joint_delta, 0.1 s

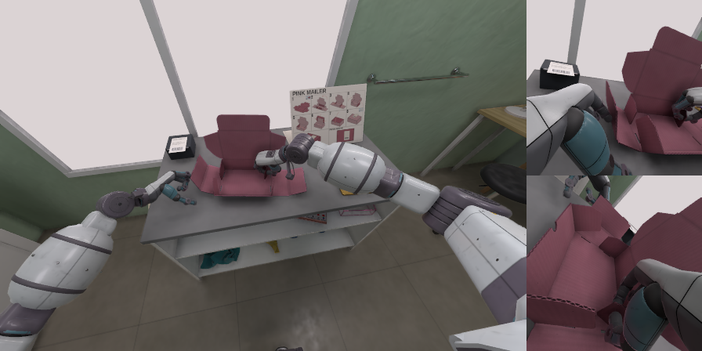R joints 73 44 -63 102 56 -46 -14, 748 -98 30, 26 -3 -97, 48 87 10, 0, tips 25 44 132, 29 63 134, 8 57 75. L joints 31 46 -16 106 80 -40 20, 671 213 54, 3 -77 -64, -99 5 -10, 60, tips 22 -3 153, 20 -113 154, 8 -54 93. Torso joints 459. Base. Head -8 49. Camera 202 -10 635, 65 -9 -75, -14 -99 0

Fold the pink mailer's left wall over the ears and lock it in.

R493497496490501512491500t501515493i501489493m500499504 L472475511540427559520499t500500500i502501500m500500500 B500500500
